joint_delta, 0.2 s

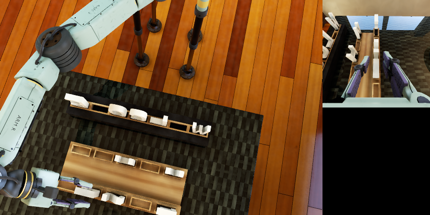R joints 38 90 -69 43 -60 99 -79, 878 -34 913, -2 71 -71, 100 4 0, 36. Torso joints 580. Base. Camera 784 156 1745, -23 -6 -97, -27 96 1

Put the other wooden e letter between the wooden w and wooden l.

R510475492521490482493500 B500500500
